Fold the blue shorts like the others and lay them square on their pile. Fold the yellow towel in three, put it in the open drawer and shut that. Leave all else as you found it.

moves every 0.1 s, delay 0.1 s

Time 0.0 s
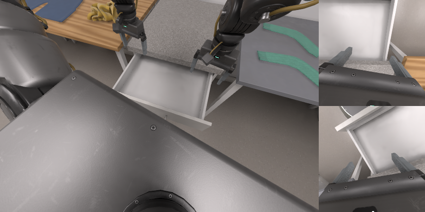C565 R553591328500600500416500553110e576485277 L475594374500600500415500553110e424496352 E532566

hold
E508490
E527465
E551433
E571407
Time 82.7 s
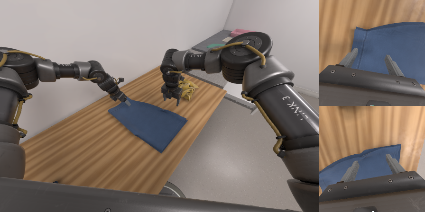C548 R525624373507599512584500446079e562533326 L445637386520595525577500436079e395541328 E505548

L496528498
L498526500
L502520504e508511505
L507513510
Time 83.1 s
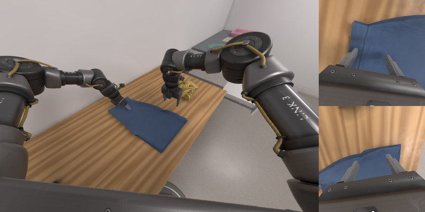C548 R525624373507599512584500446079e562533326 L444647385520595524577500436079e395548329 E505548

L513506516
L517503520
L519501522
L519500521
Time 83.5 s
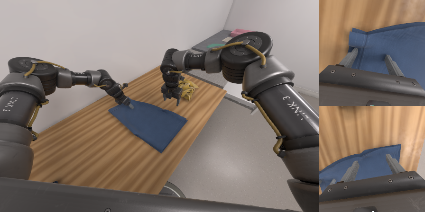C548 R525624373507599512584500446079e562533326 L449650392520595524577500436079e401550332 E505548

L519500521
L519499521
L517497518
L513492513
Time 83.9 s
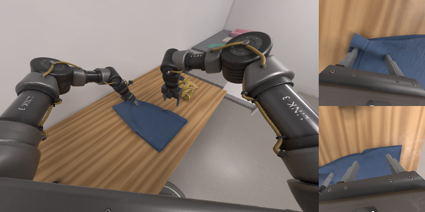C548 R525624373508599512584500446079e562533326 L456650400520595524577500436079e412552336 E505548

L509485508
L506479504
L504477501500501500500
L503480498499502500497
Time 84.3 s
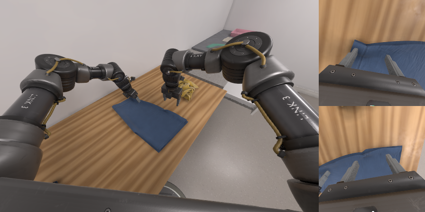C548 R525624373507599512584500446079e562533325 L459644402520595525577500436079e417550337 E505548

L502482496498503501500
L503484493498504502500
L504485492497504503500
L505487491497505503500
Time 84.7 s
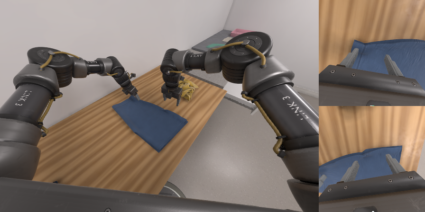C548 R525624373507599512584500446079e562533325 L460637401519596522574500433076e417545337 E505548

L505488490497505503500
L504489490497506503497
L503489490497506503500
L504490490497506503500
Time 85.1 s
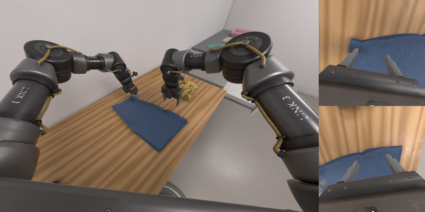C548 R525624373507599512584500446079e562533325 L462633397516597517570501428073e419541337 E505548

L504491489497505503500
L504491489496505503500
L504491489496506503500
L503492490497506503500
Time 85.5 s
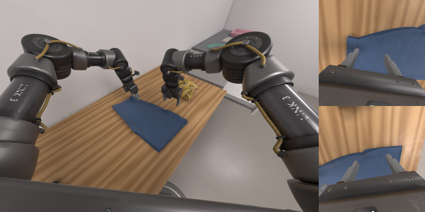C548 R525624373507599512584500446079e562533326 L463629393514598511564500423073e421537337 E505548

L502496493
L501498497
hold
L500500500500500501500
hold
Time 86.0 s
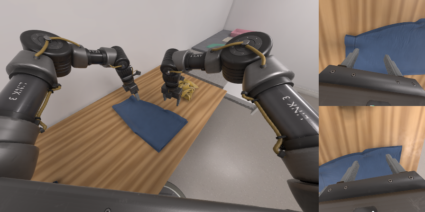C548 R525624373507599512584500446079e562533326 L464627391512599509561500421073e422535337 E505548

hold
B500500505
B500500518
L499500499 B500500537
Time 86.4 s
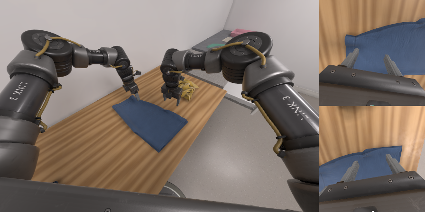C548 R525624373507599512584500446079e562533325 L464627391511599509561500421073e423534337 E505548

R497500500 L497500499 B500500552
R496499499 L496500499 B500500560
R497499499 B500500557
B500500545
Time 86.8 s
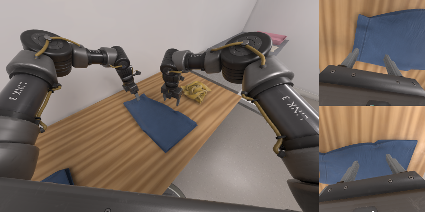C548 R525624373507599512584500446079e562533325 L464627391511599509561500421073e423534337 E505548

B500500528
R504500500 L504499500
R504500500 L504499501
hold
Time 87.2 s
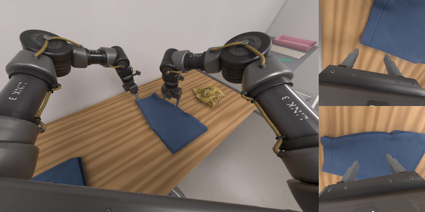C548 R525624373508599512584500446079e562533326 L464627391512599509561500421073e423534337 E505548

L500500500
hold
hold
hold
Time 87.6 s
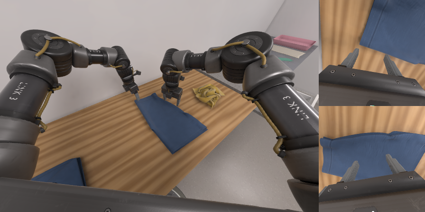C548 R525624373507599512584500446079e562533325 L464627391511599509561500421073e423534337 E505548

hold
R504500499499504501500 L507500491499501501500
R508500499498507502500 L514500481499502502500
R512501499498510502500 L520500473498503503500
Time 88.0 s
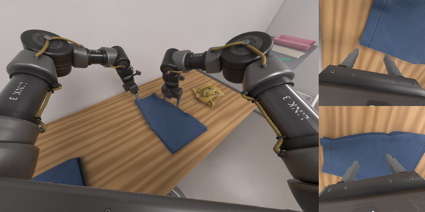C548 R525624372507599511584500445079e562533325 L464627390511599509561500420073e423534337 E505548

R513501499498512502497 L523500470498503503497
R515503498497513503500 L526501467497503503500
R515504498497514503496 L528502464497503503500
R516507499497515503500 L530504461497503504500
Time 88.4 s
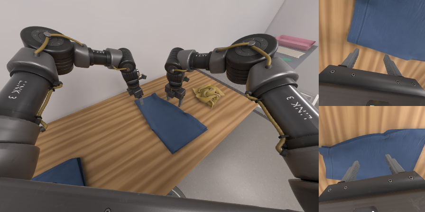C548 R530624372506600507575501433076e567535326 L473628379507600506557501418070e426532337 E505548

R516508499497515503500 L530505459497503504500
R516510499497514503500 L530507459497503503500
R514512499497512503496 L528508462498503503500
R511515500498509502500 L525510466498503502500
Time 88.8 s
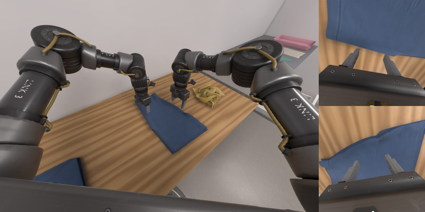C548 R536627372502600503560501420074e573538327 L484630364503600502554500416070e433532338 E505548

R509516501499506501500 L522510470498502502500
R507516501499504501500 L517511475
R505517501 L515513479
R503520501 L511518484e511512502
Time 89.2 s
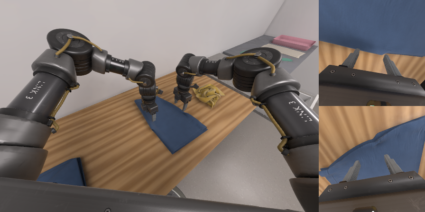C548 R540633372500600500552500415070e576543327 L493633352500600500552500414070e440534339 E505548

R501524501 L509523488e511514502
R501525501 L506525492
R501523501 L504524493
R500514500 L502515496
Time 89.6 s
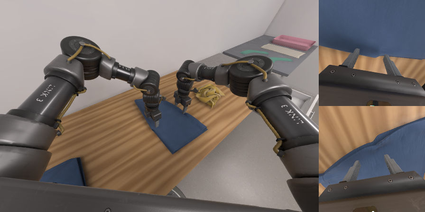C548 R541642372500600500552500414070e576549328 L496641347500600500552500414070e445540339 E505548

R500506499
L500500500
hold
hold
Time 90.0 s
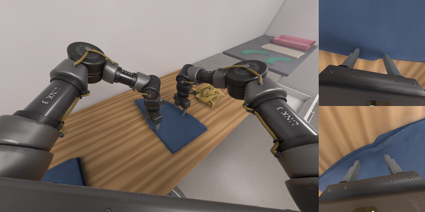C548 R541645372500600500552500414070e575551328 L497645346500600500552500414070e446543340 E505548

R500501501 L500501500
R500503501 L500503500
R500505500 L501505500
R500506500 L501506501
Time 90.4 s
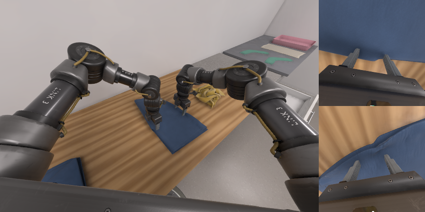C548 R541646372500600500552500414070e575552328 L497646346500600500552500414070e446543340 E505548

R500507500 L501507501
R500507500 L500507501
R499507500 L500507500
R499506500 L501506500
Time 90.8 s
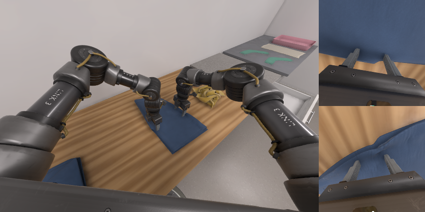C548 R541649372500600500552500414070e575554328 L497649346500600500552500414070e446545340 E505548

R500506500 L501506500
R500506500 L501506500
R500506500 L501507500
R499505499501500500497 L501506500
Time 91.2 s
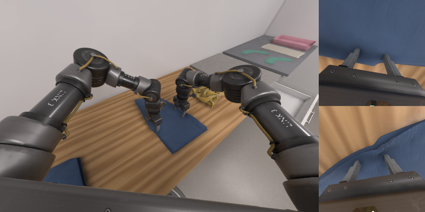C548 R541651372500600500552500414070e574555328 L497651346500600500552500414070e447547340 E505548

R500500500500500500500 L500500500
hold
hold
hold
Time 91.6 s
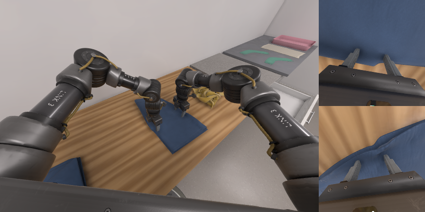C548 R541651373500600500552500414067e574556328 L497651346500600500552500414070e447547340 E505548

hold
hold
R500501500500500500503
hold
R500502500 L500502500
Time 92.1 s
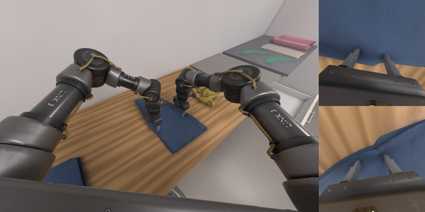C548 R541651372500600500552500414067e574556328 L497651346500600500552500414070e447547340 E505548

R500503500500500500497
L500503500
hold
R500503500500500500497 L501503500500500500494
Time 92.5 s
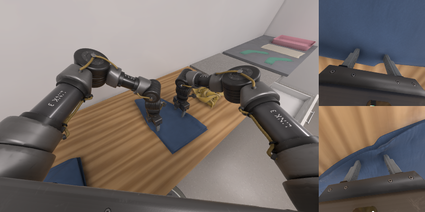C548 R541651373500600500552500414068e574556328 L497651346500600500552500414070e447547340 E505548

R500504500
R500504500500500500497
L500503500
R500503500500500500496 L500503501500500500494
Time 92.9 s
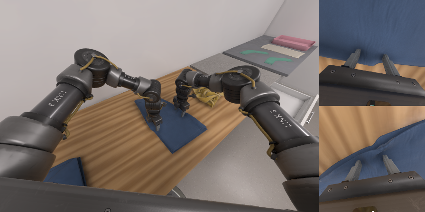C548 R541651373500600500552500414062e574556328 L498651346500600500552500414064e447547341 E505548

hold
R500504500500500500494 L500504501500500500494
hold
R500504500500500500494 L499503500500500500494
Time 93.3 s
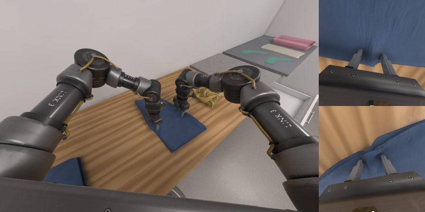C548 R541651373500600500552500414053e574556328 L498651347500600500552500414053e447548341 E505548

hold
R500503501500500500494 L499503501499500500494
hold
R500504501500500500494 L500503501500500501494
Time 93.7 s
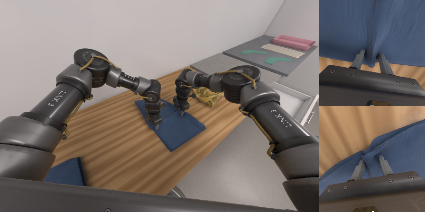C548 R541651373500600500552500414042e574556328 L498651346500600500552500414042e447547341 E505548

hold
R500504500500500500494 L500504500500500500494
hold
R500504500500500500494 L499503500499500500494
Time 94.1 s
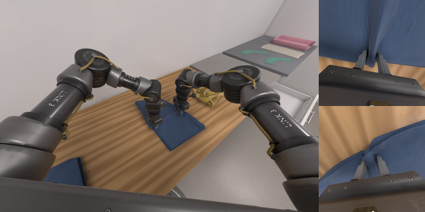C548 R541651373500600501552501414031e574556328 L498651347500600501552500414031e447548341 E505548

hold
R501504500499500500494 L500503501500500500494
L500503501500500500500
R501504500499500500493 L499504501500500500494
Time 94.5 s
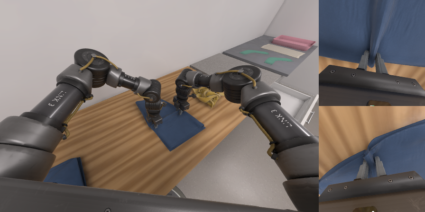C548 R541651373500600501552500414020e574556328 L498651346500600500551500414020e447548341 E505548

R501504500500500500500
R501504501500500500492 L500503500500500500492
R500504501500500500492 L500503500500500500492
R500505501500500500494
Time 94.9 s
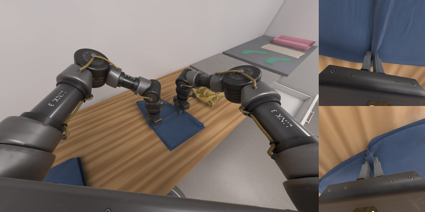C548 R541651373500600500552500414011e574556328 L498651346500600501551500414008e447548341 E505548

R500504500500500500494 L499504501
R501504500500500500494
hold
hold
L499503501
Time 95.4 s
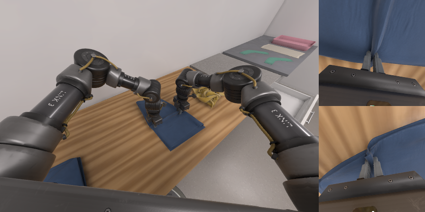C548 R541651373500600500552501414011e575556328 L498651346501600501551500414008e447548341 E505548

hold
hold
R500504501
hold
hold
L500504501
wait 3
